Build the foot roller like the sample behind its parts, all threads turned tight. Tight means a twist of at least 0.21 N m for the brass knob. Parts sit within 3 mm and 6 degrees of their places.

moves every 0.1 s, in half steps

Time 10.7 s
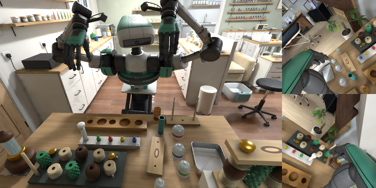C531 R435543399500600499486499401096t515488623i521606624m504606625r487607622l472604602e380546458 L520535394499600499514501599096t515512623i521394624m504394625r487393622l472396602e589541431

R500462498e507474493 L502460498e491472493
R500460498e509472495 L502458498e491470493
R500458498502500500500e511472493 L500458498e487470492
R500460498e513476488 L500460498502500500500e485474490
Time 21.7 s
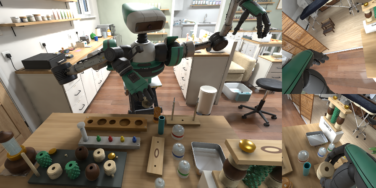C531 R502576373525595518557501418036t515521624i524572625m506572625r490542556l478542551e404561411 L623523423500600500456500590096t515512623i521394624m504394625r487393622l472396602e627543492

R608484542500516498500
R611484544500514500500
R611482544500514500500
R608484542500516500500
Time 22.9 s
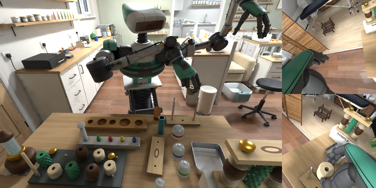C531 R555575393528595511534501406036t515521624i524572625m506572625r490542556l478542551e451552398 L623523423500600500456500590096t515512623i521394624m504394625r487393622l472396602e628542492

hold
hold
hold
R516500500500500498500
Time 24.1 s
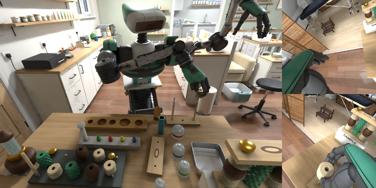C531 R565579392531594513534502406036t515521624i524572625m506572625r490542556l478542551e460554399 L623523423500600500456500590096t515512623i521394624m504394625r487393622l472396602e627542492

R500512502
R500512502m500489497r500501499
R500510500
hold
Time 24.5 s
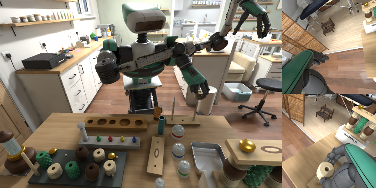C531 R566581392531594513534502406036t515521624i524572625m506572625r490543556l478542551e460555399 L623523423500600500456500590096t515512623i521394624m504394625r487393622l472396602e627542492

hold
hold
R498508500
R498518502
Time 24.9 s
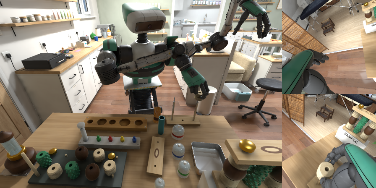C531 R565583392531594513534502406036t515521624i524572625m507572625r490543556l478542551e459555399 L623523423500600500456500590096t515512623i521394624m504394625r487393622l472396602e627542492

R500522500
R500520500
R500518500
R500512500
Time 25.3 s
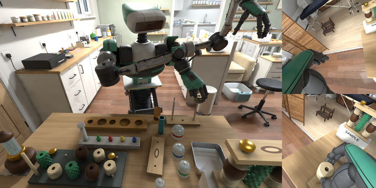C531 R565587392531594513534502406036t515521624i524572625m507572625r490543556l478542551e459557399 L623523423500600500456500590096t515512623i521394624m504394625r487393622l472396602e627542492

R500508500
R500506500
R498506500
hold
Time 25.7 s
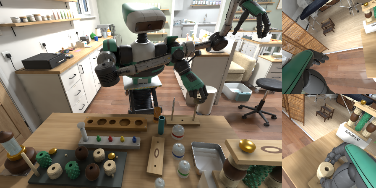C531 R565587392531594513534502406036t515521624i524572625m507572625r490543556l478542551e459558399 L623523424500600500456500590096t515512623i521394624m504394625r487393622l472396602e627542492

hold
hold
R502498500
R500492502t503526493
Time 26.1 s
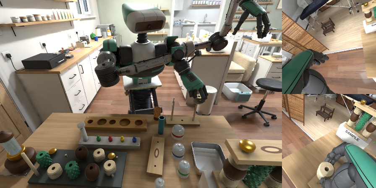C531 R565587392531594513534502406036t515521624i524572625m507572625r490543556l478542551e459558399 L623523423500600500456500590096t515512623i521394624m504394625r487393622l472396602e627542492

R500492502
hold
R498500500
R498504500
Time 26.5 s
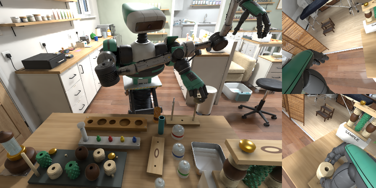C531 R565587392531594513534502406036t515521624i524572625m507572625r490543556l478542551e459558399 L623523423500600500456500590096t515512623i521394624m504394625r487393622l472396602e628542492

R498508500
R500508500
hold
hold
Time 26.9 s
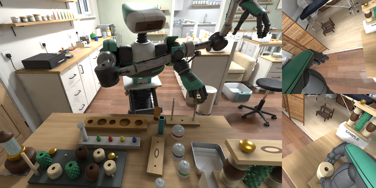C531 R565588392531594513534502406036t516521624i524572625m507572625r490543556l478542551e459558399 L623523424500600500456500590096t515512623i521394624m504394625r487393622l472396602e627542492

hold
R500524502
R500544502e496516499
R500562500e492524499
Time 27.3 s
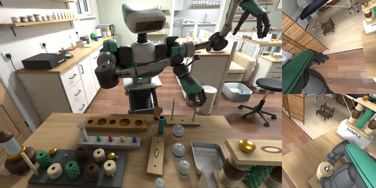C531 R565594392531594513534502406036t516521624i524572625m507572625r490543556l478542551e458560399 L623523423500600500456500590096t515512623i521394624m504394625r487393622l472396602e627543492

R502568500e494530501
R500568500e494532503
R500564500e494528503
R500556500
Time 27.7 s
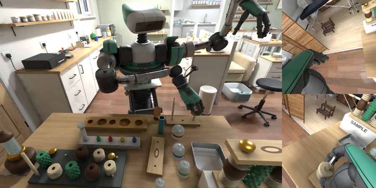C531 R565607392531594513534502406036t516521624i524572625m507572625r490543556l478542551e457566399 L623523423500600500456500590096t515512623i521394624m504394625r487393622l472396602e627543492

R500550500
R500540500
R500532500
R498524500
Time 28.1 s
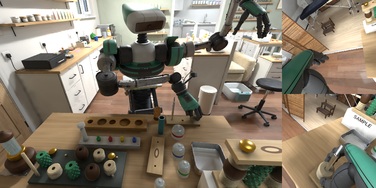C531 R565616392531594513534502406036t516521624i524572625m507572625r490543556l478542551e457570400 L623523423500600500456500590096t515512623i521394624m504394625r487393622l472396602e627543492

R500518500
R500508500
hold
hold
hold
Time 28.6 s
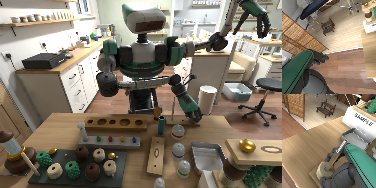C531 R565617392531594513534502406036t516521624i524572625m507572625r490543556l478542551e457572400 L623523423500600500456500590096t515512623i521394624m504394625r487393622l472396602e627543492

Rt501513498i499492499m500494499
Rt499500500i500499500m500499500
Rt500499500i500501500m500501500
Rt500499500i500502500m500502500
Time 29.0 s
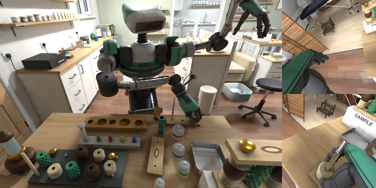C531 R565617392531594513534502406040t515519625i524574626m507573626r490543556l478542551e457572400 L623523423500600500456500590096t515512623i521394624m504394625r487393622l472396602e627543492

Rt501499500i500502500m500502500
Rt500498500i500503500m500503500
Rt500495500i500505500m500505500r500498504l500499503
Rr500499503
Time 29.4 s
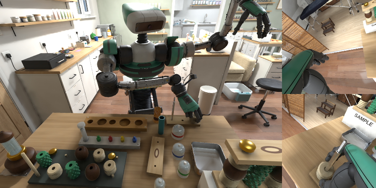C531 R565617392531594513534502406047t515515625i524578626m507577626r490542558l478541552e457572400 L623523423500600500456500590096t515512623i521394624m504394625r487393622l472396602e627543492

Rt500498500r500498507l501498506
Rr500500504l501499503
Rr500500502l500500503
Rr500500502l500500502
R500488500
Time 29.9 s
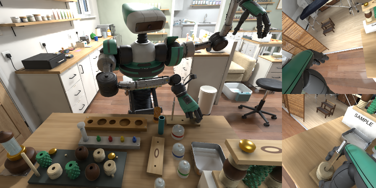C531 R565617392531594513534502406050t515514625i524579626m507579626r490541562l478540557e457572400 L623523423500600500456500590096t515512623i521394624m504394625r487393622l472396602e627543492

R500470500r500500502
R498446500r500500502l501500501e499472494
R498424500e499460494
R489408493e491456493
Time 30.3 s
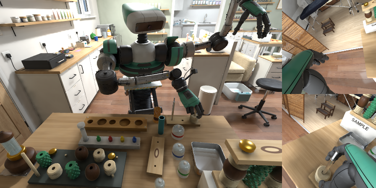C531 R565608392531594513534502406050t515514625i524579626m507579626r490541565l479540559e457567399 L623523423500600500456500590096t515512623i521394624m504394625r487393622l472396602e627543492

R474402485r500499501l500499501e479456493
R450418472e455466492
R430440457500498500500e431478493
R414470447500496500500e413492497
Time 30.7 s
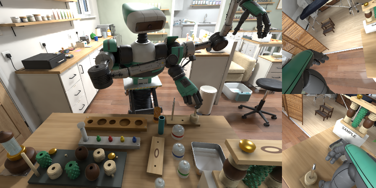C531 R558592388531594513534502406050t515514625i524579626m507579626r490540566l478539560e449560398 L623523424500600500456500590096t515512623i521394624m504394625r487393622l472396602e627543492

R406494442500496500500
R404506442500496500500
R404512442500496502500
R404512444
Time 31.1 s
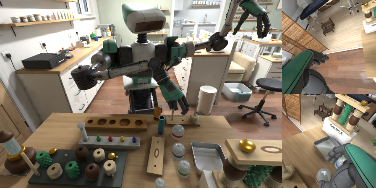C531 R537591376530594514537501407050t515514625i524579626m507579626r490540566l478539560e429562400 L623523423500600500456500590096t515512623i521394624m504394625r487393622l472396602e627543492

R406512444500496502500e418504525
R404512444e419500531
R404512442498496500500
R404512442
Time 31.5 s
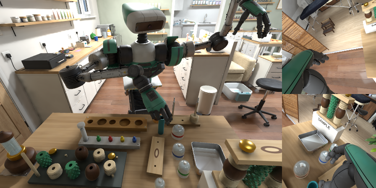C531 R517593364530594514539501408050t515514625i524579626m507579626r490540566l478539560e413563406 L623523423500600500456500590096t515512623i521394624m504394625r487393622l472396602e627542492

R404512444500498502500
R404512444500498502500
R406512444500496500500
R404512442500496500500
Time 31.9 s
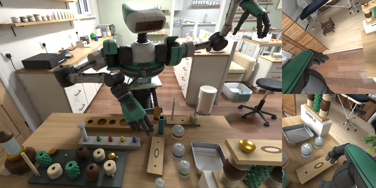C531 R497596353529595514541501409050t515514625i524579626m507579626r490540566l478539560e402564413 L623523423500600500456500590096t515512623i521394624m504394625r487393622l472396602e628543492

R404512444e467496524
R404512444498498502500
R406512444498496502500
R406512444
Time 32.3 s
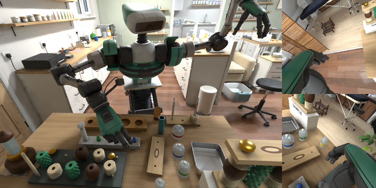C531 R478598342528595514543501410050t515514625i524579626m507579626r490540566l478539560e397564417 L623523423500600500456500590096t515512623i521394624m504394625r487393622l472396602e627543492

R404514444500498500500
R406512446500496500500
R410510447
R417512452498498502500e507498493
